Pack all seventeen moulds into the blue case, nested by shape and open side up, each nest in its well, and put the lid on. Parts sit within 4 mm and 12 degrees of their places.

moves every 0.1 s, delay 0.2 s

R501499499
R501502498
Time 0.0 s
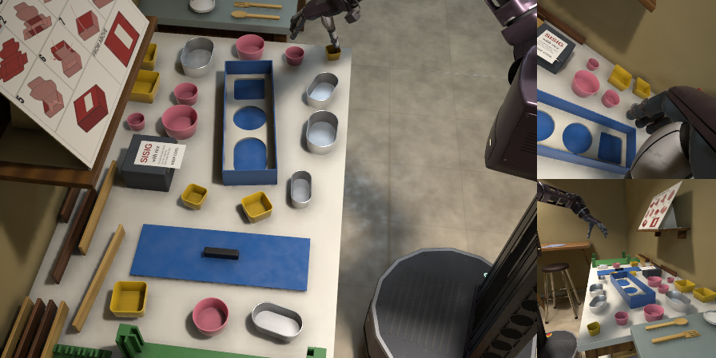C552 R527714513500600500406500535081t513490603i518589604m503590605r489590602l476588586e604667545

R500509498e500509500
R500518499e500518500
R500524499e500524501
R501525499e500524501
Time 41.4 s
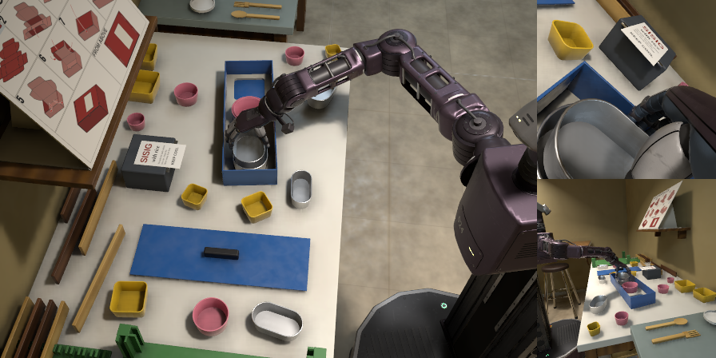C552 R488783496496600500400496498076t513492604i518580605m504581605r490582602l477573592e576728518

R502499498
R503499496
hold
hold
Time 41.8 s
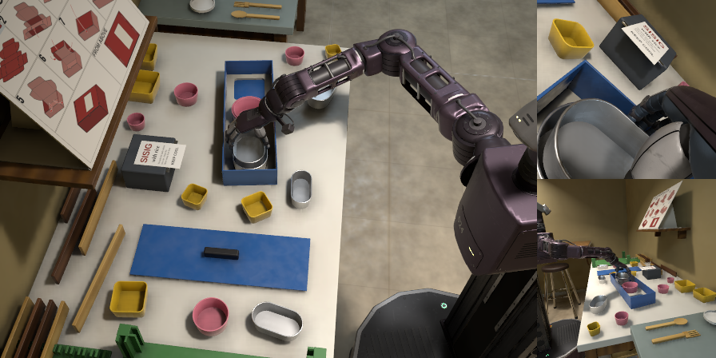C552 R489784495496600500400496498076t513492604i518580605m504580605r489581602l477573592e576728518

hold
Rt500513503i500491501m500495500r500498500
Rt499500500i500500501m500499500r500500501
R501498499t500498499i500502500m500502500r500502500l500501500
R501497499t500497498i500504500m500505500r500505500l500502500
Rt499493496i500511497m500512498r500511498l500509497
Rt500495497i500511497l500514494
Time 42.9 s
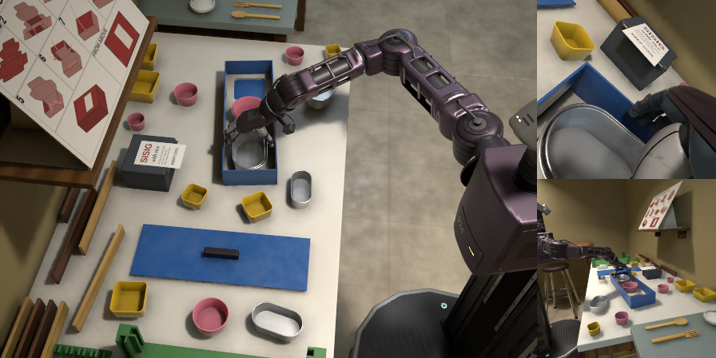C552 R489783495496600500400496498081t513485601i518593602m504593603r489593601l477588586e577728518

R500489496l500503498
R499486490
R498486482500499500500
R495491468
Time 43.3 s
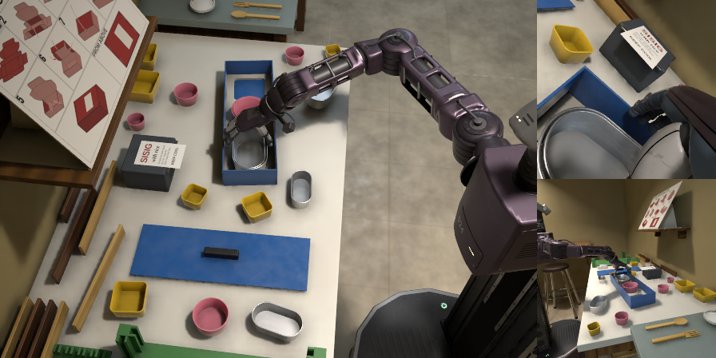C552 R489780494496600500400496498081t513487601i518593602m504593603r489593601l477591584e576727518

R493496457500499499500
R492499449500498499500e473502486
R492500445e471502483
R492501445500498500500e468502479
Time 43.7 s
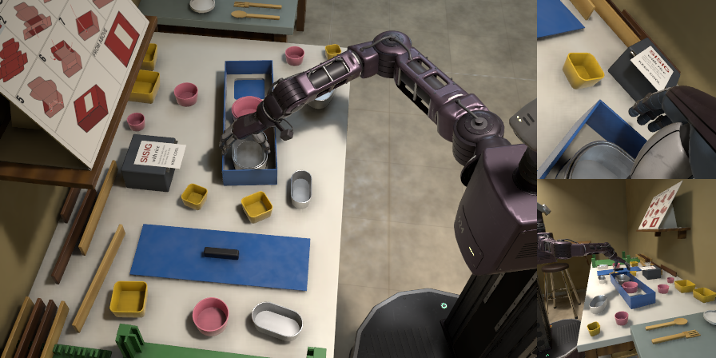C552 R486777480497600499400497496081t513487601i518593602m504593603r489593601l476591583e568728514

R492502445500498499500e468505476
R492503445e468506473
R492503445500499500500
R492503445500498500500
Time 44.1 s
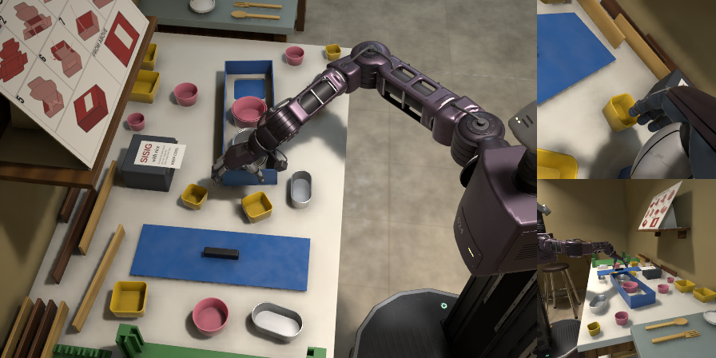C552 R483778457498600499400498494081t513487601i518593602m504593603r489593600l477592583e554730504

R492503445
R492503446500498499500
R492503445e475503460
R492502445500498500500e478501459
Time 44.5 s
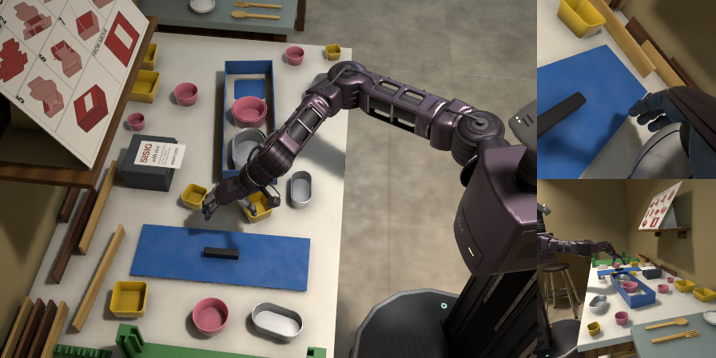C552 R479779434498600500400498492081t513487601i518593602m504593603r489593600l476592583e542733489

R492502445e479502454
R493503446500499500500e483504453
R493503446500498500500e486503452
R494502451500498500500
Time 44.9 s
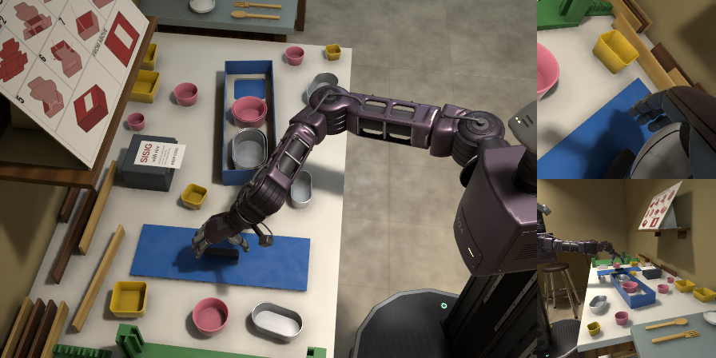C552 R475781411499600500401499489081t513487601i518593602m504593603r489593600l477592583e533734469

R494502457
R495501464500499500500
R497501472
R499501481
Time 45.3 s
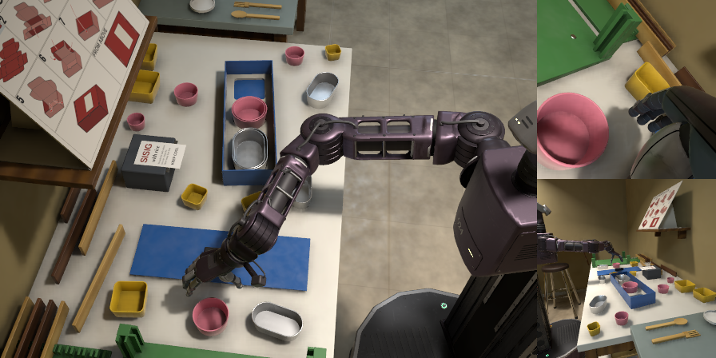C552 R472782391500600500401500487081t513487601i518593602m504593603r489593600l477592583e530735451

R499500489
R500499495
hold
R501500499
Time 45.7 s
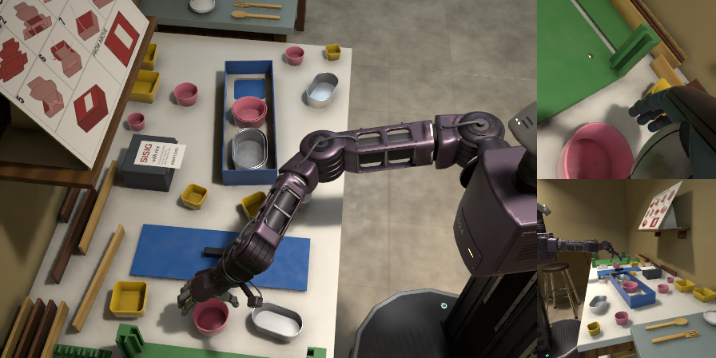C552 R471782384501600500401501487081t513487601i518593602m504593603r489593600l477592583e530735445

hold
hold
Ri499499501m500494501r500499500
Rt500501501i497498501m500476498r500481502l500495503
Rt500502501i496497501m501451480r501454491l502470506
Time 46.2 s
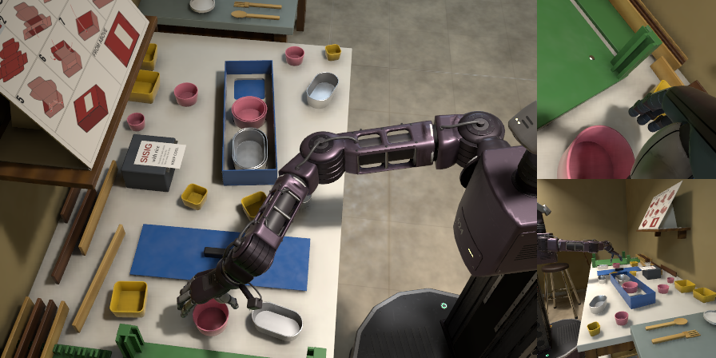C552 R471783383500600500401500487081t513487601i518593602m504593603r489593601l477592583e530735445

Rt500503502i496497501m501454467r502445465l505446490
Ri498498501m499472466r502463456l505451466
Rm500491479r501488467l503474464
Ri499499500m501498491l501495477
